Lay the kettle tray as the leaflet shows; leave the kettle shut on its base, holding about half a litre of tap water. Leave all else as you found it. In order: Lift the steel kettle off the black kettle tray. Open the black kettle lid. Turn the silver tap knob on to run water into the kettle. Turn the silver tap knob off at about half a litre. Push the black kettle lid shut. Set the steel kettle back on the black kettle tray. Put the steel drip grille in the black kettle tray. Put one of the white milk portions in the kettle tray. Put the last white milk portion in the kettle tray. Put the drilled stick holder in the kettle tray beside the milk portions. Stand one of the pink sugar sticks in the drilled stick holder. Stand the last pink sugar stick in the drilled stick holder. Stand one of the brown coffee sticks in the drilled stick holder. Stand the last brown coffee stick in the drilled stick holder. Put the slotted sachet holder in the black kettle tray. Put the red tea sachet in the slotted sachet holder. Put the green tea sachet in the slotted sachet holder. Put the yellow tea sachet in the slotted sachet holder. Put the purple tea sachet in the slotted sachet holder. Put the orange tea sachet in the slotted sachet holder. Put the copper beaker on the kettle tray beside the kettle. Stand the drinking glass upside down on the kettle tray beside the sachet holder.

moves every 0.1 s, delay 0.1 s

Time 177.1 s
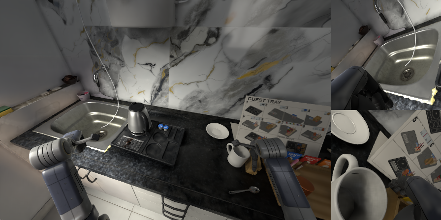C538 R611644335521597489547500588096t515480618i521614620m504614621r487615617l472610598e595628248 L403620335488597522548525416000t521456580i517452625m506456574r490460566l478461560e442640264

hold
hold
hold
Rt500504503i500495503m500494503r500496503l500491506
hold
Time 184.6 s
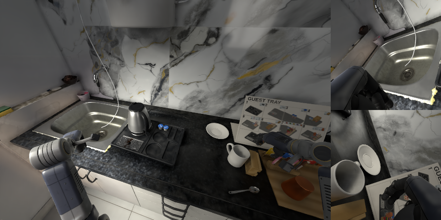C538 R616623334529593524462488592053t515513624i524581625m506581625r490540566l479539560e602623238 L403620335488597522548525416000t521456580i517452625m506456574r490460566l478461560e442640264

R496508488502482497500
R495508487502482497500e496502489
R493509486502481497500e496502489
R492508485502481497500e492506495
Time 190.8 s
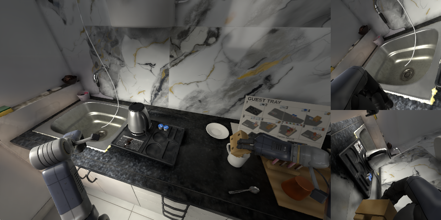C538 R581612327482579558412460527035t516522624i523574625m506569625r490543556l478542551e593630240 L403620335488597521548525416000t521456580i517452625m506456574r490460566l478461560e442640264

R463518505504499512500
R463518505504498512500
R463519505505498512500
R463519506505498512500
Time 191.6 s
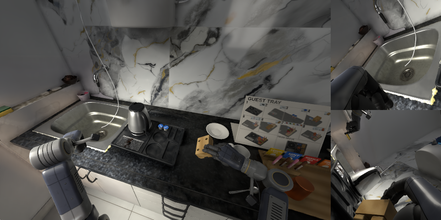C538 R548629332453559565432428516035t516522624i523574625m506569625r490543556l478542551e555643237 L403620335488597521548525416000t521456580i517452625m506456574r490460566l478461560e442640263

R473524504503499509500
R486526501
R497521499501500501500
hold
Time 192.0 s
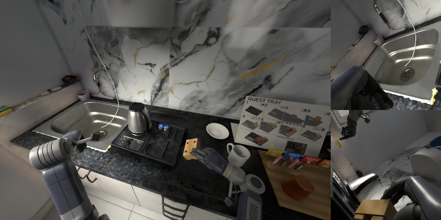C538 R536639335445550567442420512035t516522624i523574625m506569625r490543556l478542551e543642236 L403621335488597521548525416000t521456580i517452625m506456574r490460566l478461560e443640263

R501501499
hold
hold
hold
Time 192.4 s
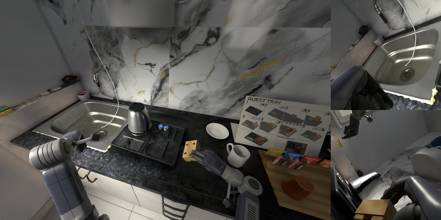C538 R536642335445549567442419511035t516522624i523574625m506569625r490543556l478542551e542642236 L403620335488597522548525416000t521456580i517452625m506456574r490460566l478461560e442640263

hold
R501499499
hold
R501500498
hold
Rt502538486
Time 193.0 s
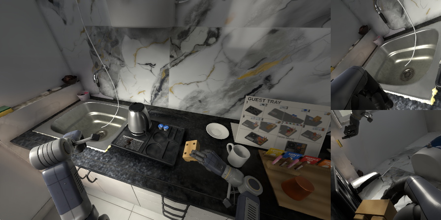C538 R536642334445549567442420511035t516522624i523574625m506569625r490543556l478542551e542642236 L403620335488597521548525416000t521456580i517452625m506456574r490460566l478461560e442640263

hold
R500503499500500499500
R499508499499500498500
R499510500499500498500
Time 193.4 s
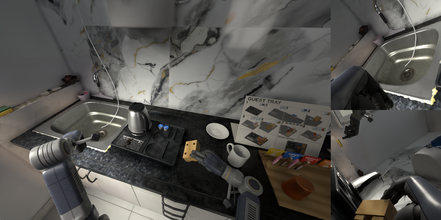C538 R536642334445550567441420512035t514522624i523574625m506569625r490543556l478542551e542642236 L403620335488597522548525416000t521456580i517452625m506456574r490460566l478461560e442640263

R499509500500500498500
R499505499
R500501498500500499500
hold
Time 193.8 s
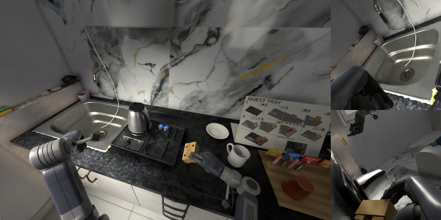C538 R536646335447552567439422512034t514522624i523574625m506569625r490543556l478542551e542642236 L403620335488597521548525416000t521456580i517452625m506456574r490460566l478461560e442640263

R500500499
Rt503529491i499483496m500489496
Rt501510498i500494499m500496499
Rt500499500i500501500m500501500
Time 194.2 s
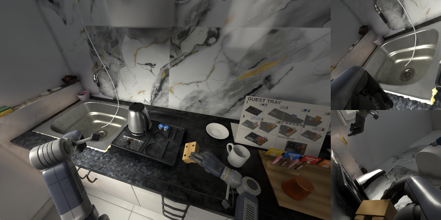C538 R536646335447552567439422512035t514522624i524574625m506570625r490543556l478542551e542642236 L403620335488597522548525416000t521456580i517452625m506456574r490460566l478461560e442640264

R500499499t500498500i500502500m500502500
Rt500498500i500503500m500504501
Rt500497499i500504500m500505500
R502499498t500488499i500511500m500514500r500498504l501498503
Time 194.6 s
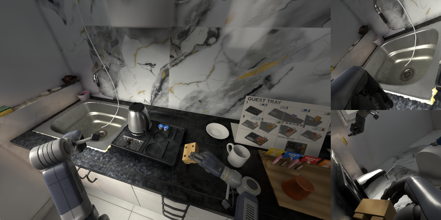C538 R536646335447552567439422512042t514518624i524577625m506572625r490543556l478542551e542642236 L403621335488597521548525416000t521456580i517452625m506456574r490460566l478461560e442640263

R511498494t501479499i500519500m500519500r500499504l500499503
R521496489t501474499i500519501m500521501r500498507l500499504
R524494489498500498500t501479498i500511500m500514500l500499502
R521492493495499495500t500495500i500502499r500500504l501498504
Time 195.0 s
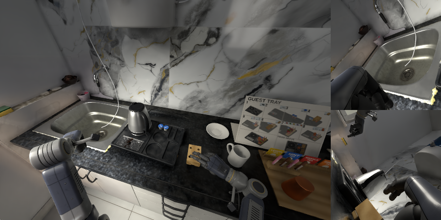C538 R542645332447553567438422513089t515493623i524599626m506595626r490541562l478541555e543642236 L403621335488597522548525416000t521456580i517452625m506456574r490460566l478461560e442640264

R511491499491498492500t500505501r500500502l501499504
R502492505488498490500r500500502l501499503
R497492508488498489500t500504501l500500502
R496492509488498489500r500500501e539498504
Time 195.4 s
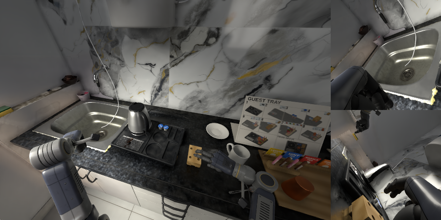C538 R546643332453568556429433521089t515494624i524598625m506599625r490540565l479539559e552643237 L403620335488597522548525416000t521456580i517452625m506456574r490460566l478461560e442640264

R497492508488498489500e544495507
R498493508488498489500
R496495508489498490500
R494498508489498490500
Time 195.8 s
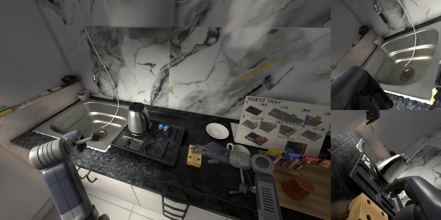C538 R545640336465584541418451529088t515495624i524598625m506599625r490540566l478539560e570640241 L403620335488597522548525416000t521456580i517452625m506456574r490460566l478461560e442640264

R494500508488499489500
R494501508488499489500
R494502508488498489500
R494502508488498489500
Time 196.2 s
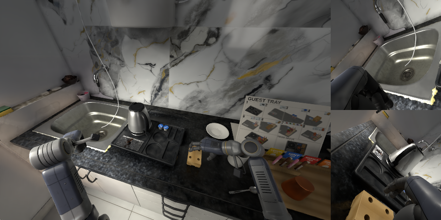C538 R543641339479595523411472534088t515495624i524598625m506599625r490540566l478539560e585634251 L403620335488597522548525416000t521456580i517452625m506456574r490460566l478461560e442640263

R494502508489498489500
R494502507489498489500
R494501507490498491500
R495500505492499493500
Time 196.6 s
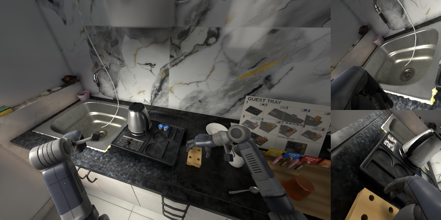C538 R541642342495600506406493535088t515495624i524598625m506599625r490540566l478539560e592625266 L403620335488597522548525416000t521456580i517452625m506456574r490460566l478461560e442640263

R497500502496500496500
hold
hold
R499505501501496500500t500504500i500495500m500496500
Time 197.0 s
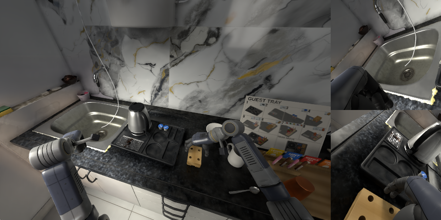C538 R540643343500600500406500534088t515495624i524598625m506599625r490540566l478539560e593621272 L403620335488597522548525416000t521456580i517452625m506456574r490460566l478461560e442640263

R497510502501493500500t500505500i500494500m500495500
R497513501500495500500t499505500i500494500m500495500
R499513500t499504500i500494500m500495500e500501499
R500510499t500504500i500494500m500495500
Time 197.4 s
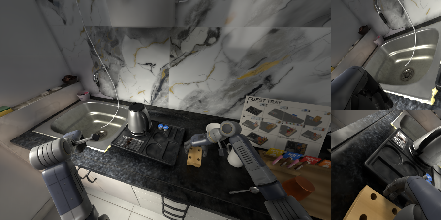C538 R539647344500600500404500528077t515500625i524592625m506593625r490540566l478539560e593622273 L403620335488597521548525416000t521456580i517452625m506456574r490460566l478461560e442640263

R501506499t500504500i500494500m500495500
Rt500504500i500499500m500495500
Rt500504500m500495500
Rt500499500m500495500
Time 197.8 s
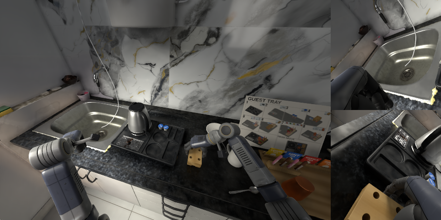C538 R539650344500600500404500528068t515504624i524587625m506587625r490540566l478539560e593622272 L403620335488597522548525416000t521456580i517452625m506456574r490460566l478461560e442640263

Rt500512500i499493500m500495499r500500499l500500499
Rt501526498i499486500m500489498r500500497l501500497
Rt502537495i499482499m500484497
Rr500500497l501501497
R499498499t502537494i499481498m500482497r500500497
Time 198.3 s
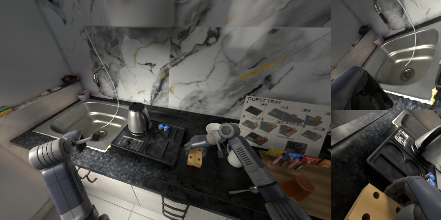C538 R539650344500600500404500528064t515506625i524585625m506586625r490540563l479539557e593622272 L403620335488597522548525416000t521456580i517452625m506456574r490460566l478461560e442640263

R499490499l500500498
R499480501r500500497l500500498
R495475509
R488475519t503536493i498481498r500501497l500501498
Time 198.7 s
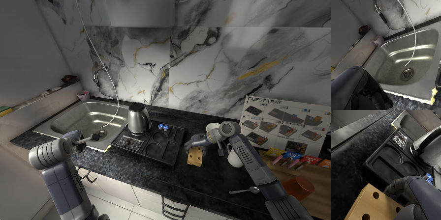C538 R539646344500600500404500528064t515506625i524585625m507586625r490540560l479540554e593621274 L403620335488597521548525416000t521456580i517452625m506456574r490460566l478461560e442640263

R482483530500501500500
R478491538500502500500
R475495541t503536494r499501498l500501498
R475496541501501500500e478476535
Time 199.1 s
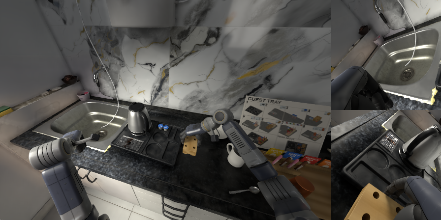C538 R532638356500600500404500529064t515507624i524585625m507586625r490541558l479541553e590613287 L403620335488597522548525416000t521456580i517452625m506456574r490460566l478461560e442640263

R476495541501502500500e475475533
R476495541e470474532
R476497541501502500500e465473530
R478501538
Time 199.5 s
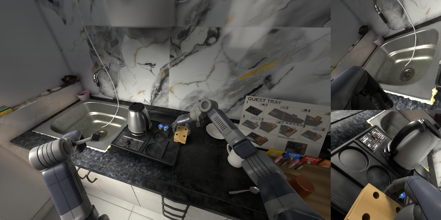C538 R521637375500600499405500531064t515506624i524585625m507586625r490542556l478541551e578602302 L403620335488597521548525416000t521456580i517452625m506456574r490460566l478461560e442640263

R486511523
R495518508
R501514501
hold
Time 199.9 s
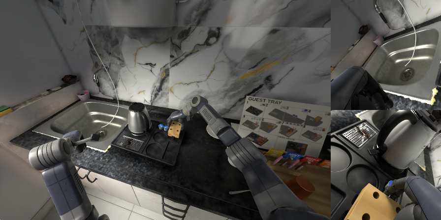C538 R515641385500600499405500532064t515506624i524585625m507586625r490542556l478541551e567596308 L403621335488597521548525416000t521456580i517452625m506456574r490460566l478461560e443640263

hold
R501499498
R500499498499500500500
R498500500496500497500
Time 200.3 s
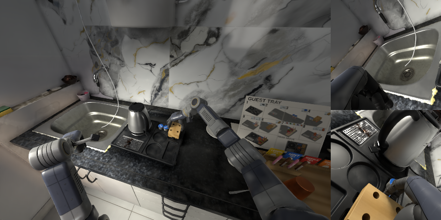C538 R515643386500600500405500532064t515506624i524585625m507586625r490542556l478541551e567597308 L403620335488597522548525416000t521456580i517452625m506456574r490460566l478461560e442640263

R496502501494500494500
R496505500495500494500
R498506499497500496500
R500504499
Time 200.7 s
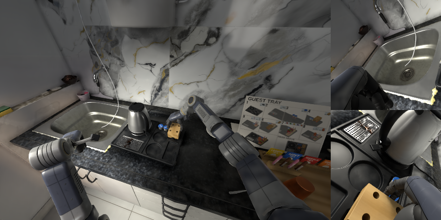C538 R514644386507600493406508532064t515506624i524585625m507586625r490542556l478541551e560591311 L403621335488597522548525416000t521456580i517452625m506456574r490460566l478461560e442640263

R500501500500500499500
R500499501
R499498501500500500500
R498499501
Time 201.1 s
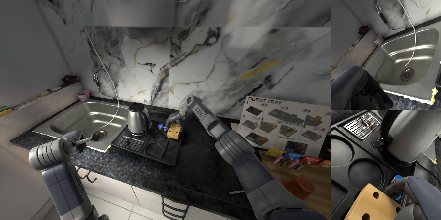C538 R513646387509599492406511532064t515506624i524585625m507586625r490542556l478541551e557590312 L403620335488597522548525416000t521456580i517452625m506456574r490460566l478461560e442640263

R499500501501500501500
R501502499503500503500
R503504497504500505500
R504505496504500506500
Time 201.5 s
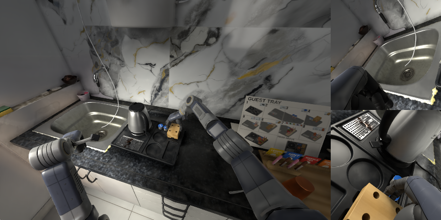C538 R513646388507600493406509532064t516506624i524585625m507585625r490542556l478541551e557590312 L403620335488597522548525416000t521456580i517452625m506456574r490460566l478461560e442640263

R504504495504500506500
hold
R501500497501500501500
R500500498
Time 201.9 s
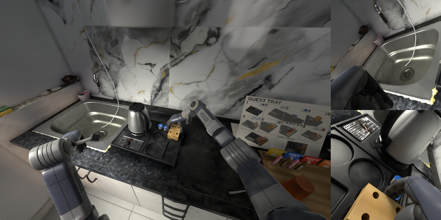C538 R514648387499600498405500532064t516506624i524585625m506585625r490542556l478541551e563597309 L403620335488597521548525416000t521456580i517452625m506456574r490460566l478461560e442640263

hold
Rt502528497i499486499m499487498r500501500
Rt500510500i500495500m500496500
R501498498t500499500i500501500m500501500r500499500
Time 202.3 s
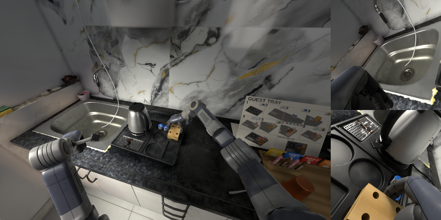C538 R514648387499600499405500532064t516506624i524585625m506585625r490542556l478541551e563597309 L403620335488597522548525416000t521456580i517452625m506456574r490460566l478461560e442640263

R501492498t500498500i500502500m500502500r500499500
R500486499t500498500i500503500m500503500
R500482499t500497500i500504500m500504500
R500484498t500497500i500504500m500504500r500499502l500500503
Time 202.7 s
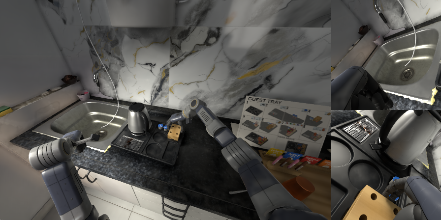C538 R514645387499600499405500532070t516503624i524587625m506587625r490541556l478541551e564596309 L403621335488597521548525416000t521456580i517452625m506456574r490460566l478461560e442640263

R500490498t500499500r500499506l500499503
Rt499501500r500499505l501498506
R501499499l500499503
Rr500500502l500500502
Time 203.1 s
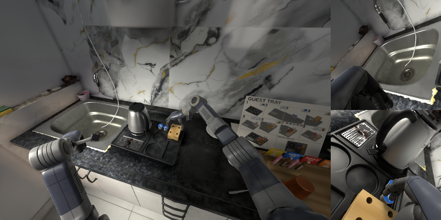C538 R514641387499600499405500532075t515501624i524591625m506591625r490540561l478540555e565595310 L403620335488597522548525416000t521456580i517452625m506456574r490460566l478461560e442640263

R501497498t500504500i500496500m500496500r500500505l501499503
R504487497500501500500t500512500i500488500m500488500r500500504
R510477494500503500500t500512500i500488500m500488500e516496498
R526480487500509500500t500511500i500489500m500488500l500500501e534506488
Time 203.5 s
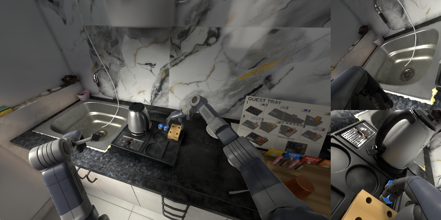C538 R515639386499600498406500533065t515506625i524586626m506586626r490540565l479539559e566595309 L403621335488597521548525416000t521456580i517452625m506456574r490460566l478461560e442640263

R543489479500515500500t500510500i500488500m500488500
R551493475500518501500t500510500i500495500m500495500
R551493475500518501500t500508500i500494500m500495500
R549494476500518500500t501506499i499495499m500495499r500500499l500500499
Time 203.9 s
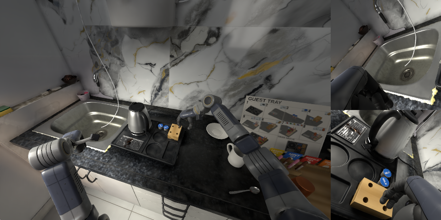C538 R530633379499600499414500551036t515520625i524572626m506572626r490540566l479539560e583601300 L403620335488597522548525416000t521456580i517452625m506456574r490460566l478461560e442640263

R549494476500518499500t500501500i500497500m500497500r500500501l501500500e530513467
R549494476500517499500t500508498i499496499m500496498r500500499l500500499e527510467
R549494476500517500500t499500500i500501500m500501500r500500501l500500501e522511467
R549494476500518500500e518510468
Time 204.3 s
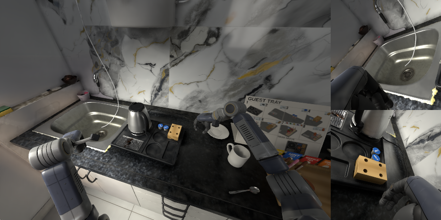C538 R552630369499600500431499572026t515526624i524567625m506568625r490540566l479539559e597608285 L403620335488597522548525416000t521456580i517452625m506456574r490460566l478461560e442640263

R550493476500518500500t500496501
R549494476500517500500
R549494476500517499500
R549494476500518499500
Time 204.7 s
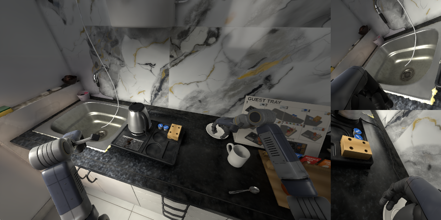C538 R574628359499600501453498588029t515525624i524569625m506569625r490540567l478539560e603613270 L403620335488597522548525416000t521456580i517452625m506456574r490460566l478461560e442640263

R549493477500518500500e508503474
R549493476500517500500e508501475
R550493476500517499500e506501477
R549494476500518500500e505501479
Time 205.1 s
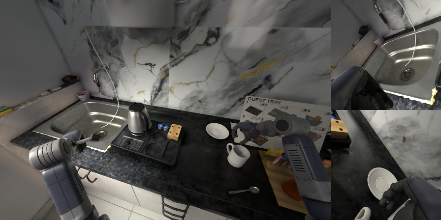C538 R596625349499600502478498598029t515525624i524569625m506569625r490540567l478539560e607615258 L403620335488597522548525416000t521456580i517452625m506456574r490460566l478461560e442640263

R549494476500518500500
R549494477500518499500
R549493477500518499500
R549494476500518500500
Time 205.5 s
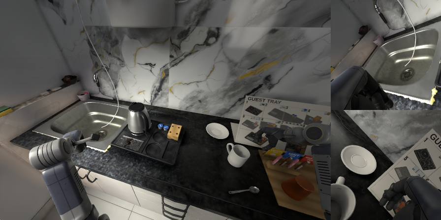C538 R618623340500600502505498600029t515525624i524569625m506569625r490540567l478539560e608616249 L403620335488597522548525416000t521456580i517452625m506456574r490460566l478461560e442640264

R546496477500516500500e504496486
R530508485500511499500e500501489
R514519492500505499500
R503515497
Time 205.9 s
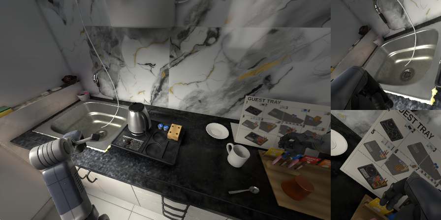C538 R637623331501600503528497596029t515525624i524569625m506569625r490540567l478539560e609615244 L402620335488597522548525416000t521456580i517452625m506456574r490460566l478461560e442640264

hold
hold
hold
R499499499500501500500
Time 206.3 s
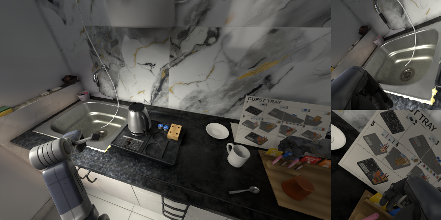C538 R638627330501600503529497596029t515525624i524569625m506569625r490540567l478539560e608617243 L403620335488597521548525416000t521456580i517452625m506456574r490460566l478461560e442640264

hold
R499506500t500506500i500496500m500495500
R499518501
R499524501t500505500i500496500m500495500
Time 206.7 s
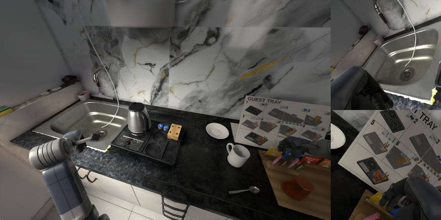C538 R638629331501600502530497595024t515528624i524567625m506566625r490540567l478539560e607618243 L403620335488597522548525416000t521456580i517452625m506456574r490460566l478461560e442640264

R499520500t500504500i500496500m500495500
R499511499t500504500i500496500m500495500
R499504498t500504500i500496500m500495500
Rt500504500i500496500m500495500
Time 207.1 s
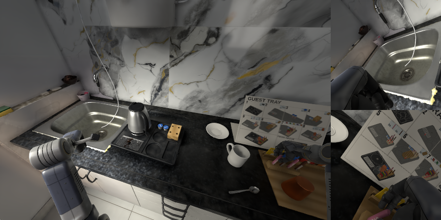C538 R638636331501600502530497595013t515533624i524562625m506560625r490540567l478539560e603622242 L403620335488597521548525416000t521456580i517452625m506456574r490460566l478461560e442640264

Rt500504500i500496500m500495500
Rt500504500i500496500m500495500
Rt500505500i500495500m500495500
Rt500502499i500499499m500499499
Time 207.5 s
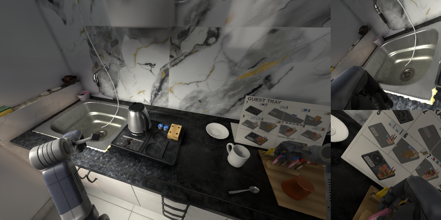C538 R638637331501600502530497595004t515536625i524557626m506554626r490540567l478539560e603622242 L403620335488597522548525416000t521456580i517452625m506456574r490460566l478461560e442640264

Rt500506498i499498499m500499499r500500498l500500499
R500494499t501511496i499496498m500497498r500500497l501500497
R500484499t501511496i499494498m500496498r500500497
R499475499i499493498m499495498r500500497l501501497
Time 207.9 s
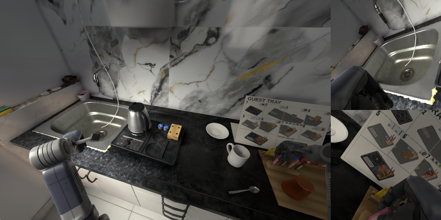C538 R638635331501600502530497595002t515539624i524558625m506553625r490540564l479539558e604621242 L403620335488597521548525416000t521456580i517452625m506456574r490460566l478461560e442640264

R498471500r500500497l501501497e513485503
R498465500i498492497m500498499r500500497
R499456499i498491497r500500497l500500498
R492453502
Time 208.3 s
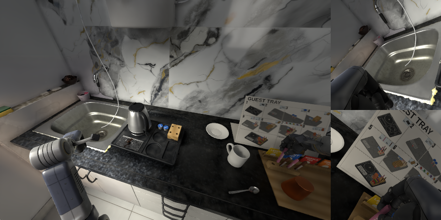C538 R638621331501600502530497595000t514540623i524558626m506550624r490540561l479540555e609616244 L402620335488597522548525416000t521456580i517452625m506456574r490460566l478461560e442640263

R480457508500499500500t502509497r500501497l500500498
R468471515e509484517
R458489521501498500500e501495517
R453502523501497500500t503508497r500501499l500501499e495503518
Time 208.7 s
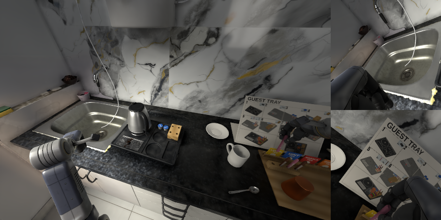C538 R628606336501600503529497596000t514540623i525557626m506550624r490541558l479540553e615606250 L403620335488597522548525416000t521456580i517452625m506456574r490460566l478461560e442640263

R452506523501497500500
R452507523501498500500
R452506523501498500500i497491496m500500501r499501499l500501499
R452506523501497500500
